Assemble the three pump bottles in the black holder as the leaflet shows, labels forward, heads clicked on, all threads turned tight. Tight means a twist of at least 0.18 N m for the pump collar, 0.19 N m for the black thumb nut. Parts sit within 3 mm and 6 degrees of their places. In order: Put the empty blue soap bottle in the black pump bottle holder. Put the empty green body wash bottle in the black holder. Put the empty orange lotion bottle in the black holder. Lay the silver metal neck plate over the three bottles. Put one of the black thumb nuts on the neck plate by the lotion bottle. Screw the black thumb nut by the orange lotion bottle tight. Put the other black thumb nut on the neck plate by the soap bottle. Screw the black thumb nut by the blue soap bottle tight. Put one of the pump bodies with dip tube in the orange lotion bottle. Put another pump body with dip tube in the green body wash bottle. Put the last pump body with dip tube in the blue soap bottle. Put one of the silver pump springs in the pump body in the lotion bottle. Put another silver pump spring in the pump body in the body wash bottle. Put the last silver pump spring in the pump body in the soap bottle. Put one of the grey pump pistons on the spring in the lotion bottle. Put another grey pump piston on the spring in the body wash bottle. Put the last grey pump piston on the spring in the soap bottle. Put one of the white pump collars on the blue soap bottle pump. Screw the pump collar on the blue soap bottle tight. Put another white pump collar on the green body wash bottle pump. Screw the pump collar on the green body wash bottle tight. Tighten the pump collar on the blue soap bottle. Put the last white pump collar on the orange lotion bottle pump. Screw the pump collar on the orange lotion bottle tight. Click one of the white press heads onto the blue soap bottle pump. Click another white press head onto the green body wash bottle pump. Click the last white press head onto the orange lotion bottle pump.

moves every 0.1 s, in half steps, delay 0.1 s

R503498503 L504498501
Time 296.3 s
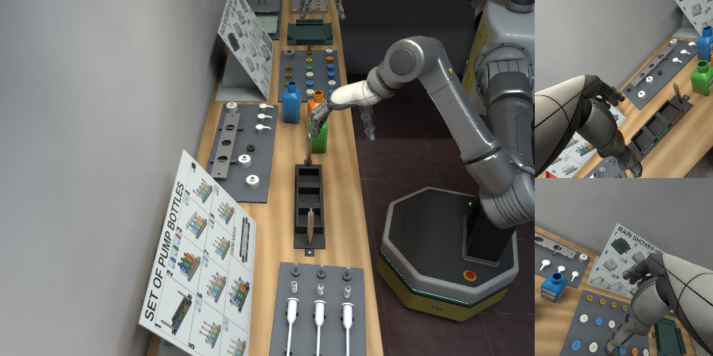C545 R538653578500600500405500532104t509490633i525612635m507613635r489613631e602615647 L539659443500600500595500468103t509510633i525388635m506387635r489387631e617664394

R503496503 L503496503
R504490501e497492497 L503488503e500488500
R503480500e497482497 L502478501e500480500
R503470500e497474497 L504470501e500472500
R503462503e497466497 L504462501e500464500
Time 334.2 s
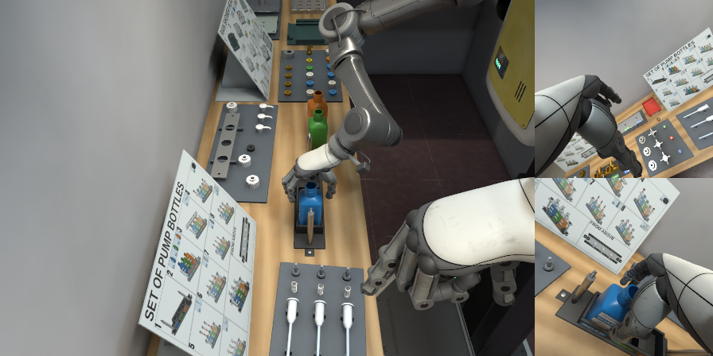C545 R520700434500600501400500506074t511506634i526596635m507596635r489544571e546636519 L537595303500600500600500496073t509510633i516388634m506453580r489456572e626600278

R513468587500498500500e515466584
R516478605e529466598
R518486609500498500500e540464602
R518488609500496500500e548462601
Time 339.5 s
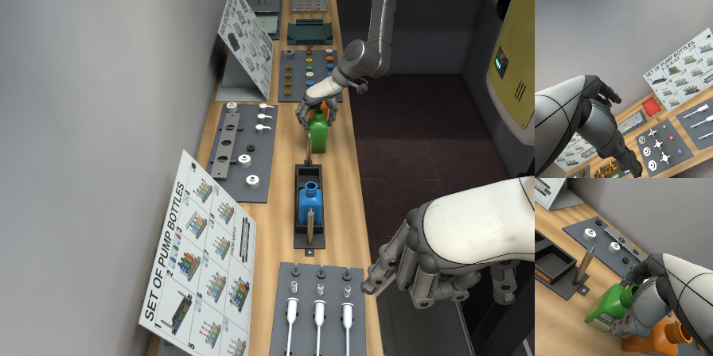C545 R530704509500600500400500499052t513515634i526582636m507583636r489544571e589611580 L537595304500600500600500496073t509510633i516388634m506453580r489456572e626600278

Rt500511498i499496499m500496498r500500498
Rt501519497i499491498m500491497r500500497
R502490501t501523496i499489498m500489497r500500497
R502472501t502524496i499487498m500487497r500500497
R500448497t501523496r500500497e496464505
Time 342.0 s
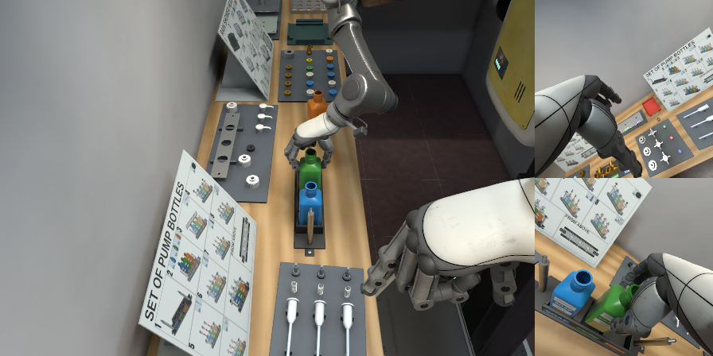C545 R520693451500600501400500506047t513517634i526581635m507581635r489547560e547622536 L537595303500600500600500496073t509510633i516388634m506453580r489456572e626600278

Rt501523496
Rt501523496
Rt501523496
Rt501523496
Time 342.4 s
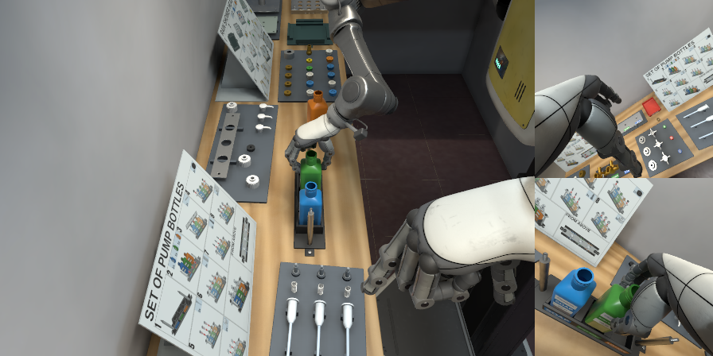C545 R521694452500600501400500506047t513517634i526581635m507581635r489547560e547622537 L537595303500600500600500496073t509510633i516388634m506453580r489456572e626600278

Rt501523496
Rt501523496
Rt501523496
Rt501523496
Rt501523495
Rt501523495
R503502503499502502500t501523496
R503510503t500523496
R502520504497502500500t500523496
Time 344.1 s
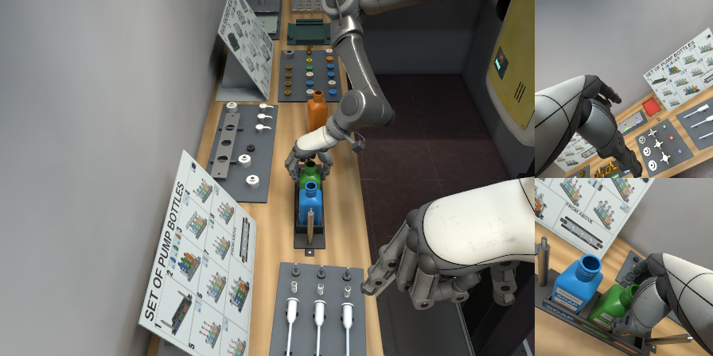C545 R520703452500600499400500507047t513517634i526581635m507581635r489547560e549627536 L537595303500600500600500496073t509510633i516388634m506453580r489456572e626600278

Rt500523496
Rt500523495
R502498501t500523495
Rt500523495
Rt500523496
Rt500523496
Rt500513498i499494499m500494499
Rt500501500i500499500m500499500
Rt500499500i500501500m500501500
hold
Rt500501500i500501500m500501500
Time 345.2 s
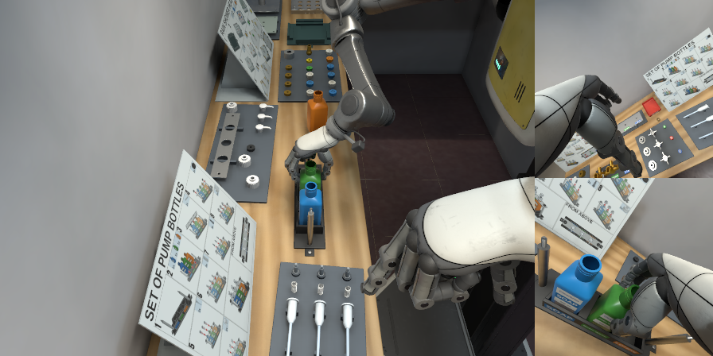C545 R520703452500600499400500507052t513514634i526582635m507582635r489547560e549627536 L537595303500600500600500496073t509510633i516388634m506453580r489456572e626600278

Rt500501500i500501500m500501500
Rt500497500i500504500m500504500
Rt499494500i500510500m500510500r500498505
Rt498491500i500511500m500511500
Rt499494500i500509500m500509500r500499506
Rm500504500r500499506
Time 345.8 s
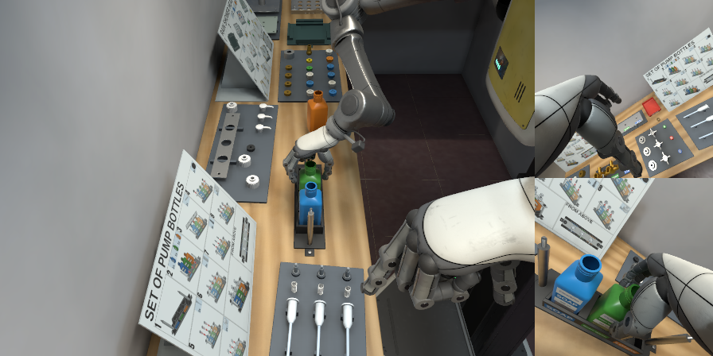C545 R520703452500600499400500507067t512509634i526592635m507592635r489545564e549627536 L537595303500600500600500496073t509510633i516388634m506453580r489456572e626600278

Rr500499506
hold
hold
R502496501t500501500
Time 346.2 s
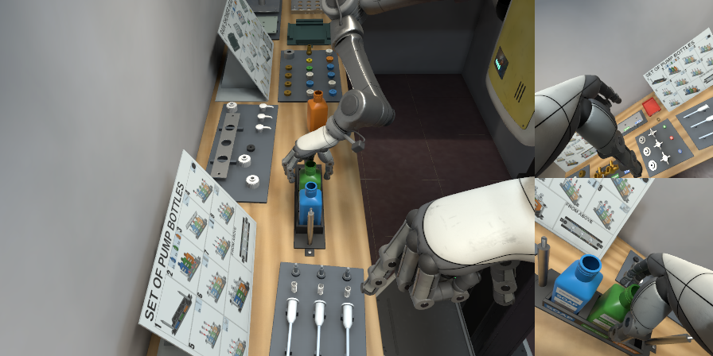C545 R520703452500600499400500507074t511506634i526596635m507596635r489544571e549627536 L537595303500600500600500496073t509510633i516388634m506453580r489456572e626600278

hold
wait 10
R502498504
R505486512t499496500i499504500m500504500
R506474526500498500500
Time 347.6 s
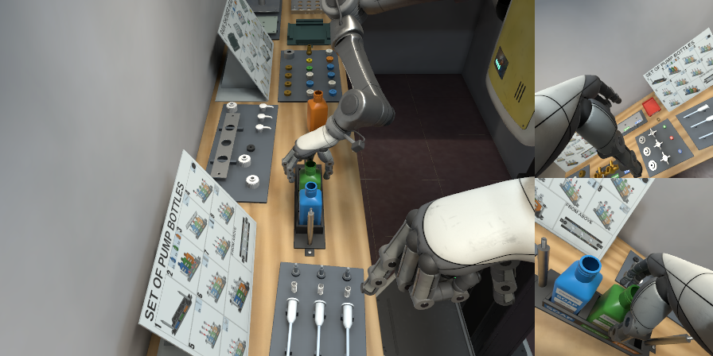C545 R520703452500600499400500507073t511506634i526596635m507596635r489544571e549627536 L537595303500600500600500496073t509510633i516388634m506453580r489456572e626600278

R510466553500496500500i500503500
R513462577500492500500e529448574
R516468592500492500500e541442585
R515474599500492500500e556446589
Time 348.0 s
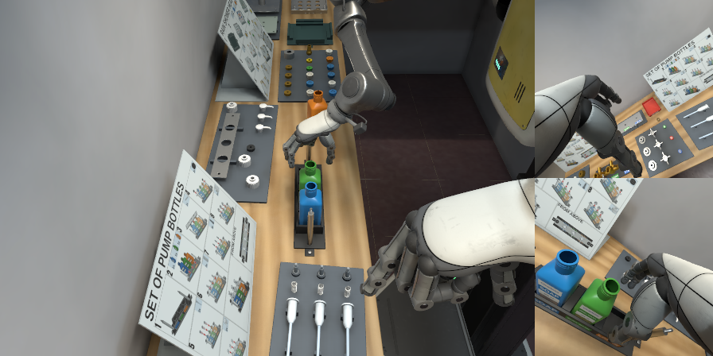C545 R522696462499600499400499504081t511502634i526599636m507599635r489544571e553620547 L537595303500600500600500496073t509510633i516388634m506453580r489456572e626600278

R517482601500492500500e565450587
R517486601500492500500e572448582
R517490601501492498500e577448576
R517492601501492498500e579446567
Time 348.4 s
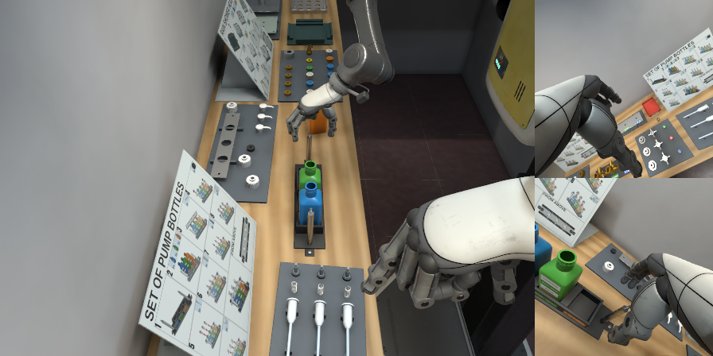C545 R526691486499600500400499497081t511502634i526599636m507599635r489544571e571606570 L537595303500600500600500496073t509510633i516388634m506453580r489456572e626600278

R517492601500490500500e583444560
R517492601500490500500
R517494601500492500500
R516494602500492500500
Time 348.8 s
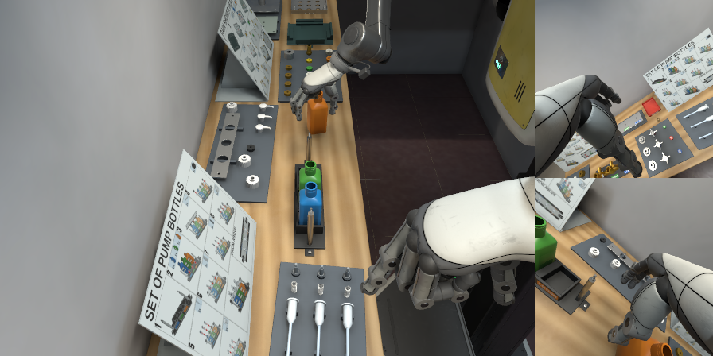C545 R529690508499600500401499489081t511502634i526599636m507599635r489544571e590595582 L538595304500600500600500496073t509510633i516388634m506453580r489456572e626600278

R515494599500492500500
R515494594500494500500
R512496573498494499500e548466512
R510496547e527476505
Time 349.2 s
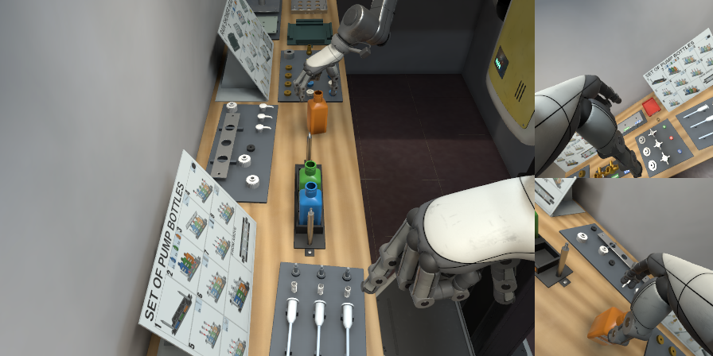C545 R532689527499600501401499484081t511502634i526599636m507599635r489544571e603587586 L538594304500600500600500496073t509510633i516388634m506453580r489456572e626600278

R505498522e512490502
R502498507e498496499
Re496496499
hold
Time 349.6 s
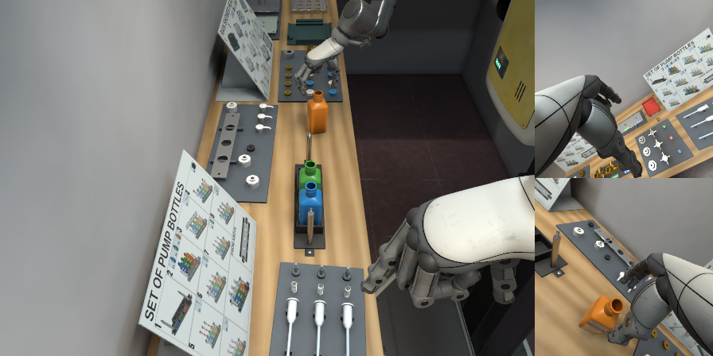C545 R533688533500600500402500483081t511502634i526599636m507599635r489544571e607584587 L537594304500600500600500496073t509510633i516388634m506453580r489456572e626600278

R503500500
hold
hold
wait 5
R502502501
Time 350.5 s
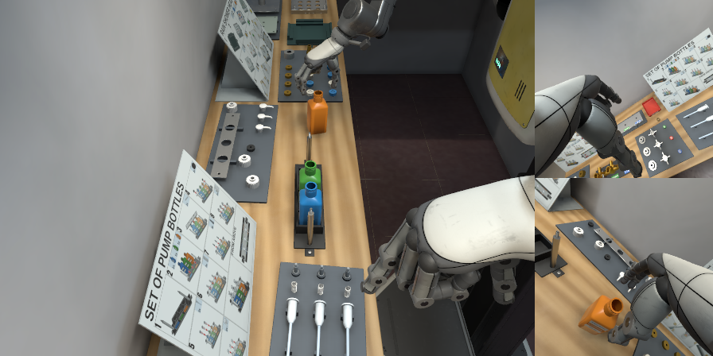C545 R533689533500600500402500483081t511502634i526599636m507599635r489544571e606584587 L537594304500600500600500496073t509510633i516388634m506453580r489456572e626600278

R502516501
R500532500502498501500
R498548499
R499558502
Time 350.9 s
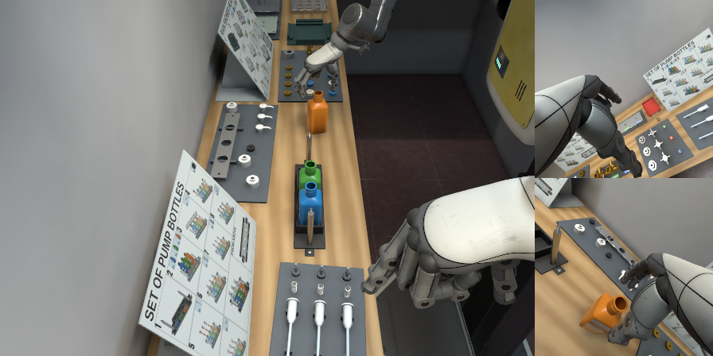C545 R532694533500600501402500482081t511502634i526599636m507599635r489544571e605587587 L538594304500600500600500496073t509510633i516388634m506453580r489456572e626600278

R502552501
R503540500
R502522501
R503506500
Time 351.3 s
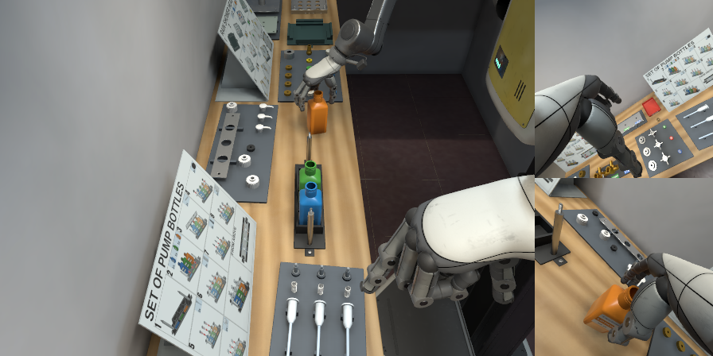C545 R532704533500600501402500482081t511502634i526599636m507599635r489544571e602595586 L537594304500600500600500496073t509510633i516388634m506453580r489456572e626600278

hold
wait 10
Rt501503500i500497500m500497500
Rt501507500i500493500m500493500
Rt502510500i500490500m500490500
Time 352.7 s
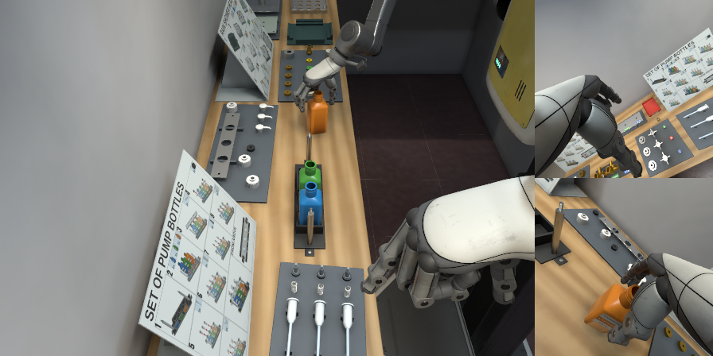C545 R532704533499600501402500482080t511503634i526599636m507599635r489544571e602596586 L537594304500600500600500496073t509510633i516388634m506453580r489456572e626600278

Rt502511500i500489500m500489500
Rt502511500i500489500m500489500
Rt502510500i500489500m500489500
Rt501509500i500495500m500495500
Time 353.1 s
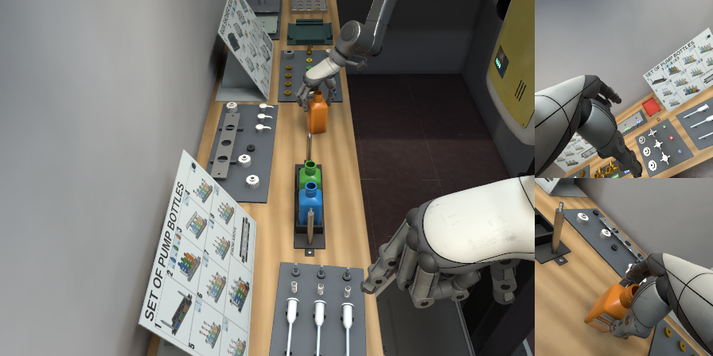C545 R532704533499600501402500482053t513516634i526585636m507585636r489544571e602596586 L537594304500600500600500496073t509510633i516388634m506453580r489456572e626600278

Rt500503499i499499499m500499499
Rt501513498i499496499m499496498r500500498
Rt501520496i499490498m499490497r500500497
R502490501t501522496i499489498r500500497
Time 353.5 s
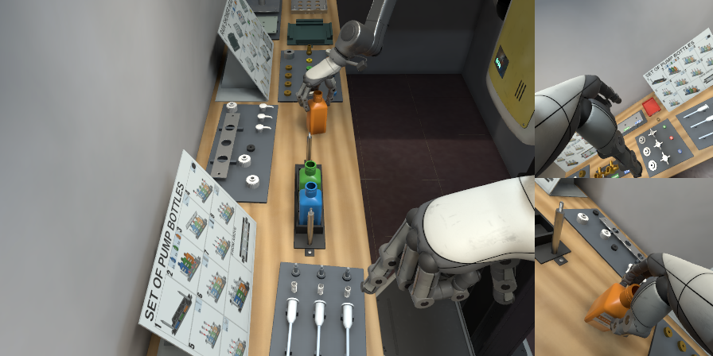C545 R532704533499600501402500482051t513517634i526584635m507584635r489544571e602596586 L537594304500600500600500496073t509510633i516388634m506453580r489456572e626600278

R501474498t501523496i499487498m500487497r500500497
R493452489t501523496r500500497
R478434471500502500500t501522496r500500497
R465426455500506500500t501523496r500501497e463462487
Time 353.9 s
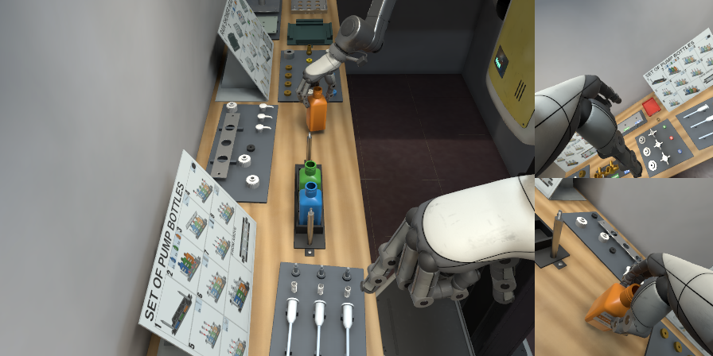C545 R531699532499600500402499482048t513518634i526582635m507582635r489544566e603593586 L537594304500600500600500496073t509510633i516388634m506453580r489456572e626600278

R460426442500506500500t501523496r500501497
R459430437500508500500t501523496r500501497
R465432433501508498500t501523495r500501497
R469436429503508500500t501523495
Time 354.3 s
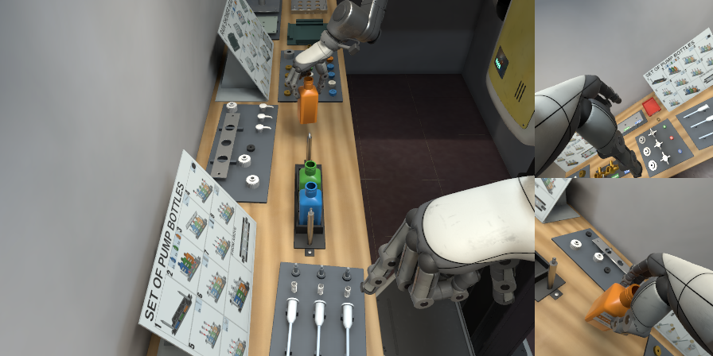C545 R521682519500600500401500488048t513518634i526582635m507582635r489545562e591585582 L537595304500600500600500496073t509510633i516388634m506453580r489456572e626600278

R474438423502508501500t501523495r500501499
R480442418499508502500t501523495r500501499e430486462
R487448413500510500500t501523495
R495458410500510500500t501523495
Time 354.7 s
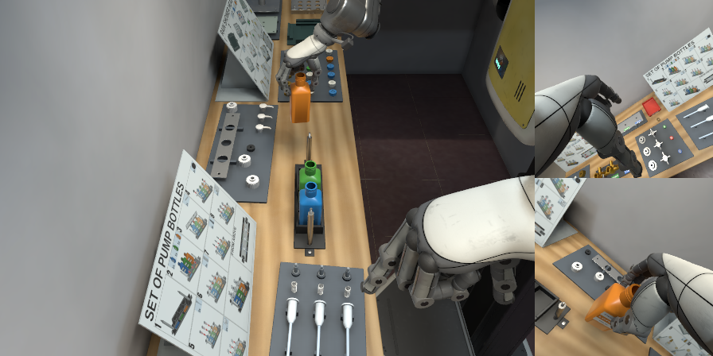C545 R516669502499600500400499494047t513518634i526582635m507582635r489546560e576582574 L537594304500600500600500496073t509510633i516388634m506453580r489456572e626600278

R508468404500510500500t500523495
R518490408502510501500t500523495e415516436
R524522416502508501500t500523495e419536432
R525552430500506500500t500523495e434560436
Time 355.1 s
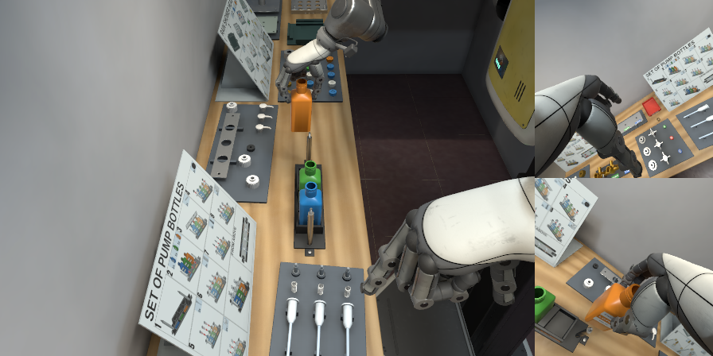C545 R517665481499600501400499502047t513518634i526582635m507582635r489546560e559587561 L537595303500600500600500496073t509510633i516388634m506453580r489456572e626600278

R522578453500504500500t500523495e453576447
R516592472500504500500t500523495e471582460
R512598486t500523495e488580477
R508582494t500523495e497564485
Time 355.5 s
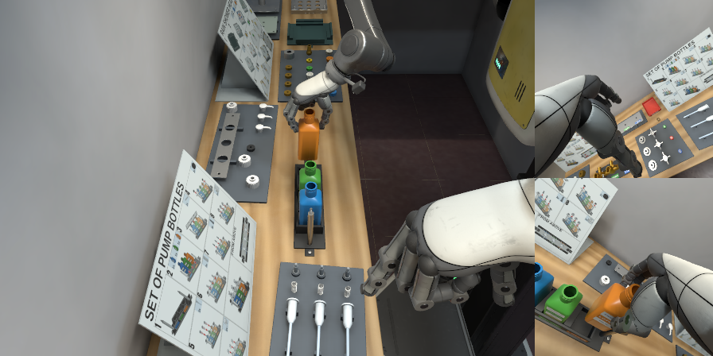C545 R521680471500600501400500506047t513518634i526582635m507582635r489546560e552599553 L537595303500600500600500496073t509510633i516388634m506453580r489456572e626600278

R506560500t500523495e501544490
R504534501t500523495e502528494
R503512503t500523495e501510498
Rt500523495
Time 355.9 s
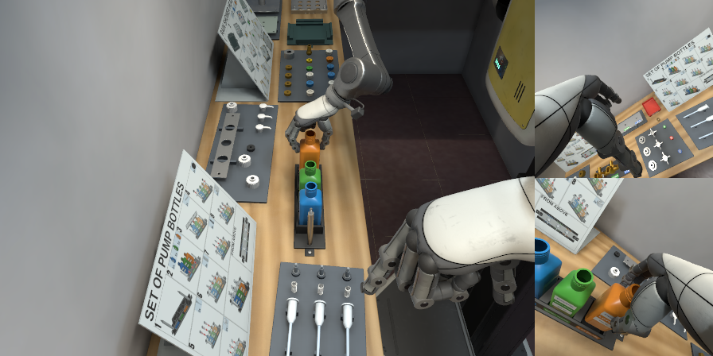C545 R522694470500600501400500506047t513518634i526582635m507582635r489546560e552610551 L537595303500600500600500496073t509510633i516388634m506453580r489456572e626600278

Rt500523495
Rt500523495
Rt500523495
Rt500523495
Rt499523495
Rt499523495
Rt499523495
Rt499523495
Rt499523495
Rt499523495
Rt499523495
R503502503t499523495
R503510503t499523495
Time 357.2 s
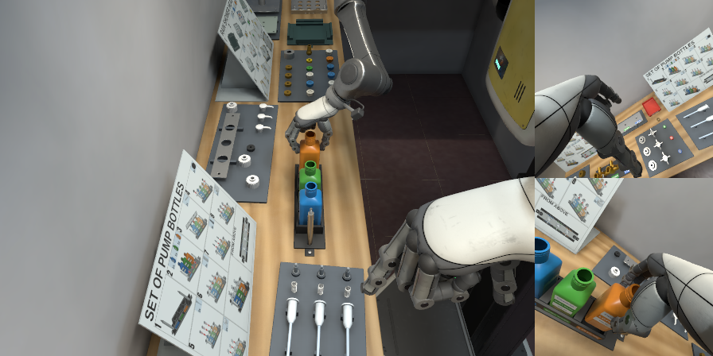C545 R522694471500600501400500506047t513518634i526582635m507582635r489546560e552610551 L537595303500600500600500496073t509510633i516388634m506453580r489456572e626600278

R503518503498502499500t499523495
R503526503t499523495
R504532501t499523495
R503530503t499523495
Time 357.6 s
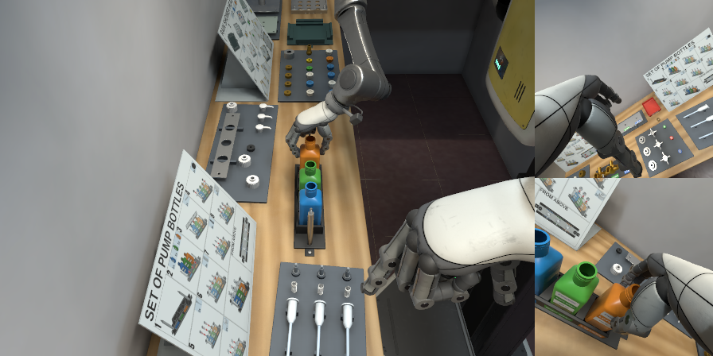C545 R522699471500600501400500507047t513518634i526582635m507582635r489546560e553613551 L537595303500600500600500496073t509510633i516388634m506453580r489456572e626600278

R503522503t499523495e500512494
R502510501t499523495e497502495
R502502501t499523495
Rt498523495
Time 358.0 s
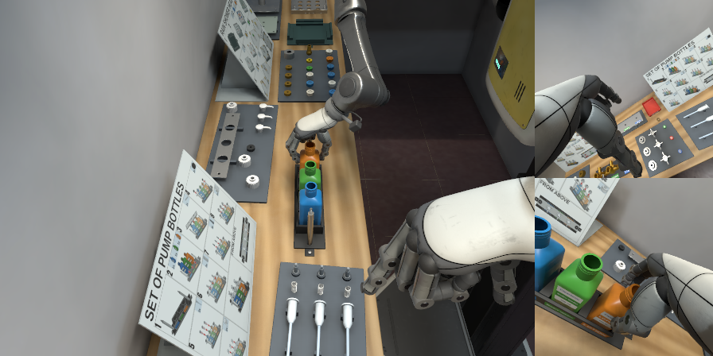C545 R522703471500600501400500507047t513518634i526582635m507582635r489546560e553616550 L537595303500600500600500496073t509510633i516388634m506453580r489456572e626600278

Rt498523495
Rt498523495
Rt498523495
Rt498523495
Rt498523495
Rt498523495
Rt498523495
Rt498520496i499490499m500490498
Rt499509499i500495500m500496500
Rt500499500i500500499m499500500
Ri500501500m500500499
Rm500501500
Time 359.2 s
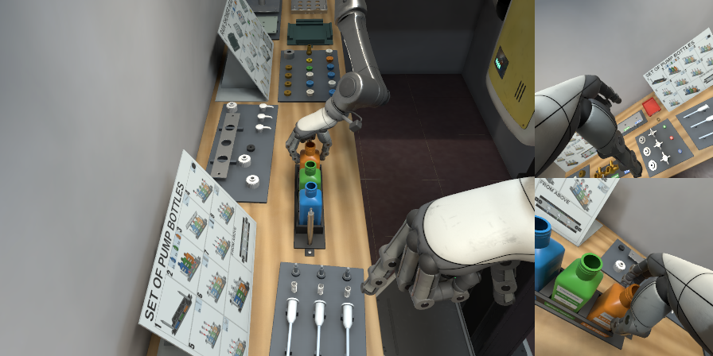C545 R522703471500600501400500507051t513516634i526583635m507583635r489546560e553616550 L537595303500600500600500496073t509510633i516388634m506453580r489456572e626600278

Rt500501500i500501500m500501500
Rt500499500i500501500m500502500
Rt499496500i500505500m500505500r500499502
Rt499492500i500509500m500509500r500499505
R502498501t499491500i500510500m500510500r500497507
Rt499494500m500506500r500498507
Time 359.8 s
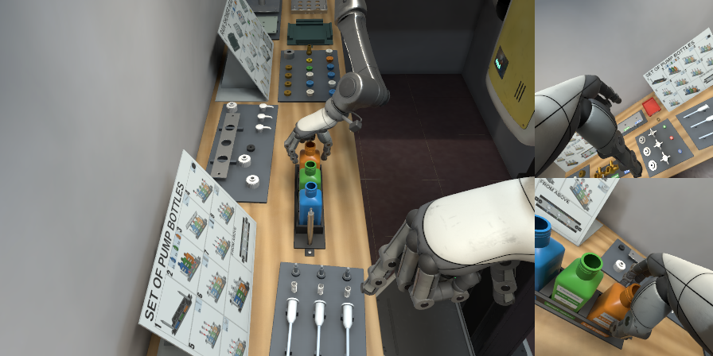C545 R522703471500600501400500507068t512509634i526593635m507593635r489545565e553616550 L537595303500600500600500496073t509510633i516388634m506453580r489456572e626600278

Rr500499506
hold
Rr500500502
Rr500500501
hold
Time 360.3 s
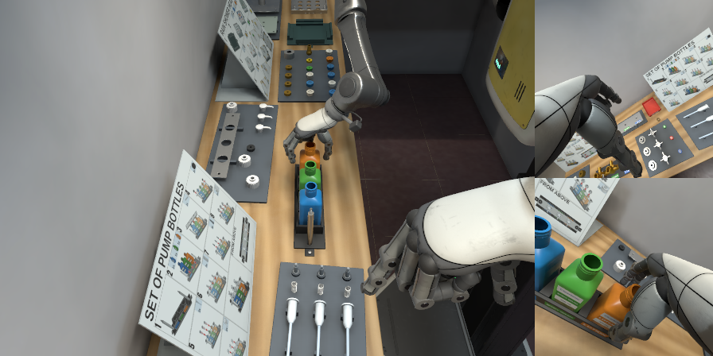C545 R522703471500600501400500507073t511506634i526596635m507595635r489544571e553616550 L537595303500600500600500496073t509510633i516388634m506453580r489456572e626600278

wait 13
R502480501t500502500i500497500m500498500
R500460503t501505500i500495500m500495500
R492436509m500496500e497452513
R481418516t500504500i499498500m500498500e497432519
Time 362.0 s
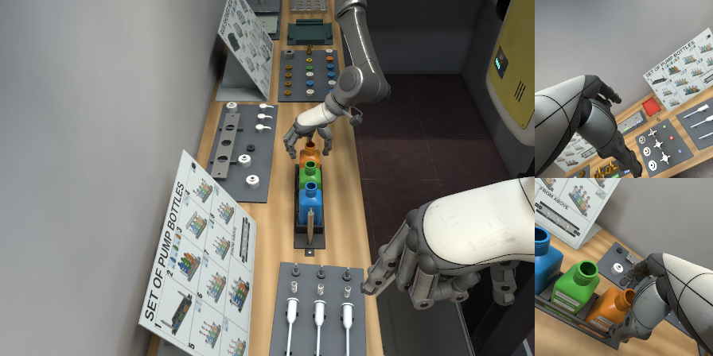C545 R521697471500600501400500507067t512509634i526592635m507592635r489544571e553614551 L537595303500600500600500496073t509510633i516388634m506453580r489456572e626600278

R461426530t501512499i499494500m500495499r500500498e505430522
R441450545500500503500t500502500i500499500m500499500r500500501e512440526
R428484551t500498500i500501500r500500501
R422514555499502502500
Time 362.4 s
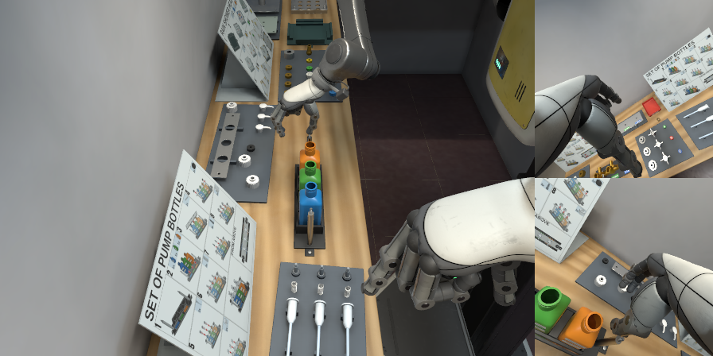C545 R509685479499600501400499506059t513514634i526589635m507589635r489544571e555598557 L538595303500600500600500496073t509510633i516388634m506453580r489456572e626600278

R422530555m500501500
R425540554500502503500t500499500e505512504
R428544554e500518497
R429548553e496526492
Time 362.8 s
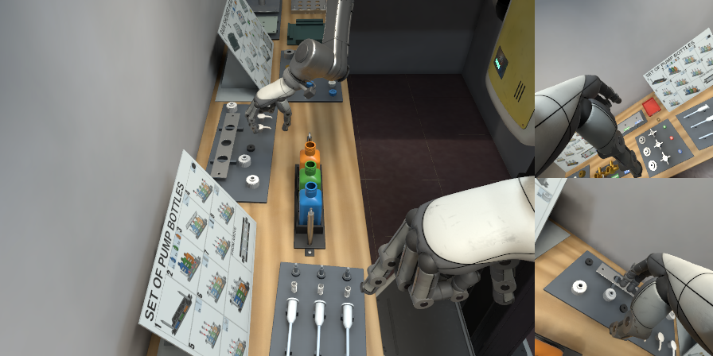C545 R494691490499600501400499508063t512511634i525591635m507590635r489544572e556599558 L537595304500600500600500496073t509510633i516388634m506453580r489456572e626600278

R430550551499502504500e493534486
R432552550e491538482
R432554550e490542478
R432554550e488544474
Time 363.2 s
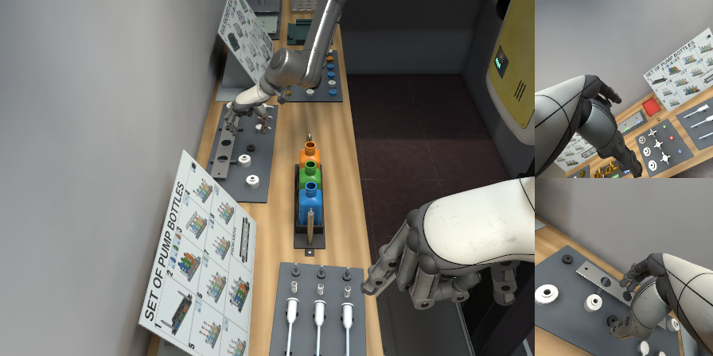C545 R476704502498600500400498509063t512511634i525591635m507590635r489544572e555607554 L537595303500600500600500496073t509510633i516388634m506453580r489456572e627600278

R432552550500502506500e486544470
R436548548
R453538537
R469526524
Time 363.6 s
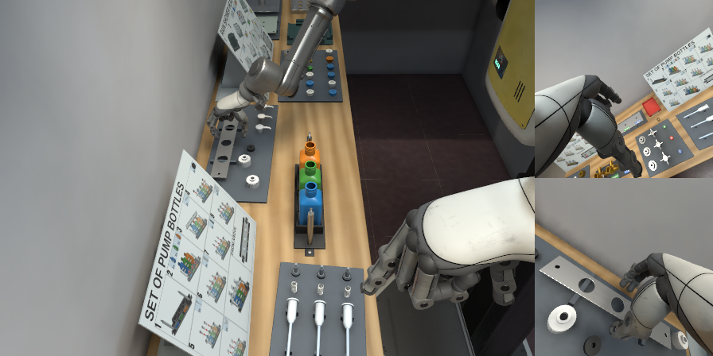C545 R463713510497600500400497509063t512511634i525591635m507590635r489544572e552613550 L537595303500600500600500496073t509510633i516388634m506453580r489456572e626600278

R487512512
hold
hold
hold
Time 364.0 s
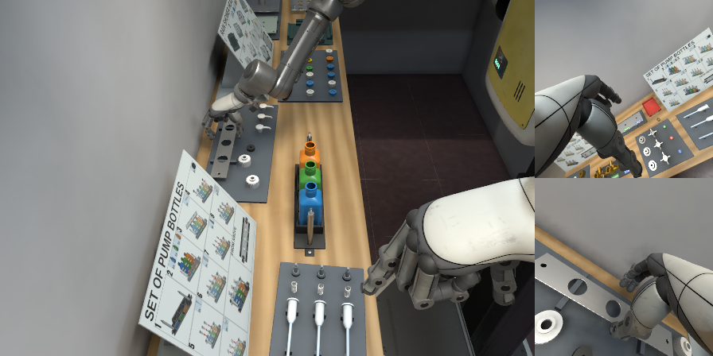C545 R460716513496600501401496509063t512511634i525591635m507590635r489544572e551616547 L537595303500600500600500496073t509510633i516388634m506453580r489456572e626600278

hold
R502500501
hold
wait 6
R503512500
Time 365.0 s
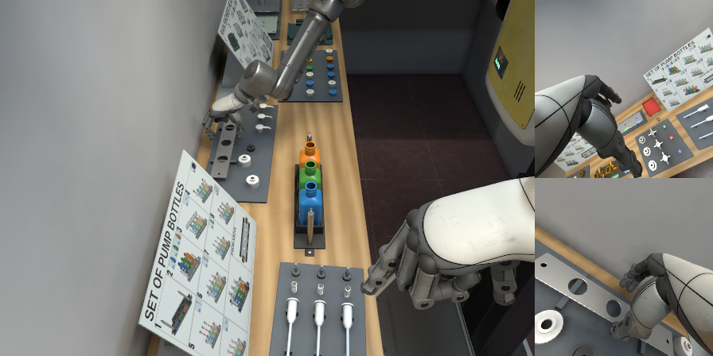C545 R460716512496600501401496509063t512511634i525591635m507590635r489544572e551617547 L537595303500600500600500496073t509510633i516388634m506453580r489456572e626600278

R503524500
R503528500500498500500
R503524503
R503514503
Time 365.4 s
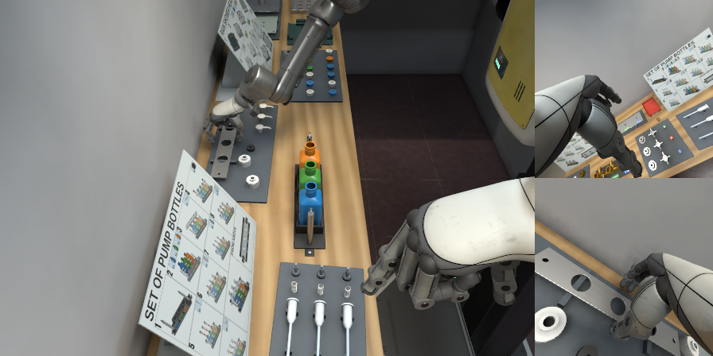C545 R460721512496600501400496509063t512511634i525591635m507590635r489544572e552622545 L537595303500600500600500496073t509510633i516388634m506453580r489456572e626600278

hold
hold
hold
hold
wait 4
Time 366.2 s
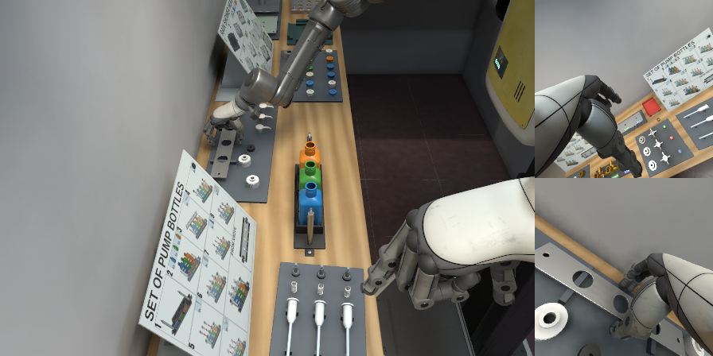C545 R460722512496600501400496509063t512511634i525591635m507590635r489544572e552622545 L537595303500600500600500496073t509510633i516388634m506453580r489456572e626600278

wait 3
Rt500501500i500499500
Rt501504500i500496500m500496500
Rt501508500i500493500m500493500
Rt502510500i500490500m500490500
Rt500501500i500499500m500499500
Rt500504500i500498500m500498500r500500499
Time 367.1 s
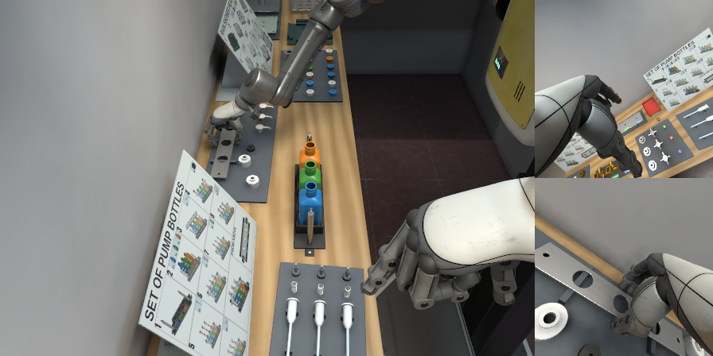C545 R460722512496600501400496509047t513519634i525582635m507582635r489544572e552622545 L537595303500600500600500496073t509510633i516388634m506453580r489456572e626600278

Rt500509499i500496500m500496499r500500497
R503488500t501511499
R506472500t500509499i500495500m500495499r500500497
R519452484t500509499i500494499m500494499r500500497e497460516
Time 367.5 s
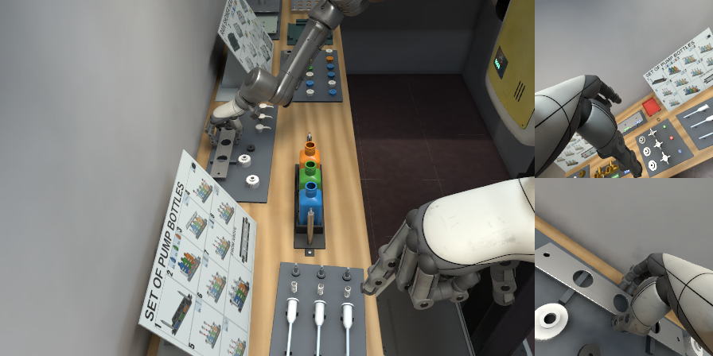C545 R460720512496600501400496509044t514521634i526582636m507582635r489544569e552620546 L537595303500600500600500496073t509510633i516388634m506453580r489456572e626600278

R541438464t500509499r500500497e499450523
R558436447t500510498i499494499r500500497e503454524
R566442438t501511498r500501497e503462518
R568450435e499468510
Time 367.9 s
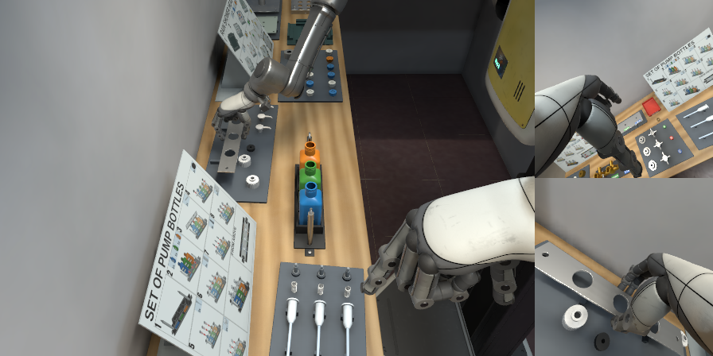C545 R469708503495600501401495509044t514521634i526581635m507581635r489544565e553612551 L538595303500600500600500496073t509510633i516388634m506453580r489456572e627600278

R568454432500498497500t501511498r500501497e498470506
R568456432t501510498r500501497e493480496
R571456432t501510498e491484492
R572456433500498500500t501510498r500501498e489482491
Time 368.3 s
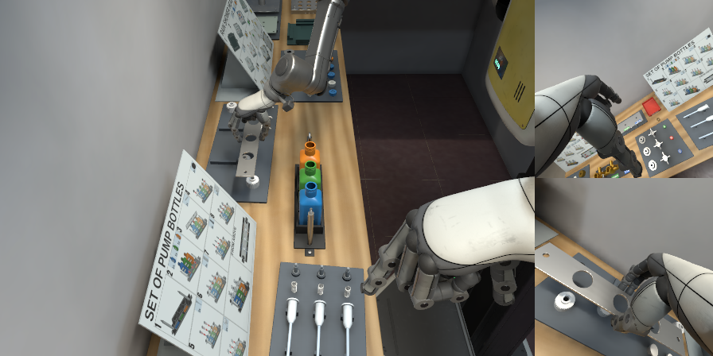C545 R485697486496600501400496508044t514521634i525581635m507581635r489545561e553606553 L537595303500600500600500496073t509510633i516388634m506453580r489456572e626600278

R572458430t501511499r500501499e485486484
R572460430500498497500t501511499e481494476
R572462430500498497500t501511499e478494471
R572466430t501511498e474496465
